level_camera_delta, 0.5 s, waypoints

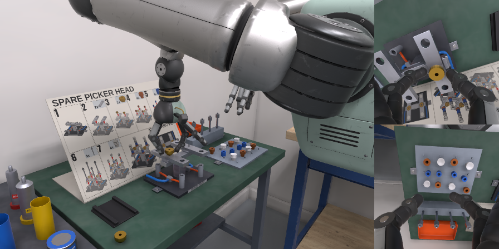R 216 287 1019, 0 100 1, -55 0 -83, 42, tips 0 -32 145, 23 102 130, 0 29 146, -23 102 130. L -46 343 766, -1 100 1, -92 0 -40, 31, tips 0 25 145, 23 -102 129, 0 -24 147, -23 -103 129. Base. Camera 463, 1 33 94, 100 -2 0

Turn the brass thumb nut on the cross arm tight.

R500500500500500500501t500500500i500502499m500500500r500502499 L500501500500516500477t500491498i500504504m500513497r500504504 B500500500
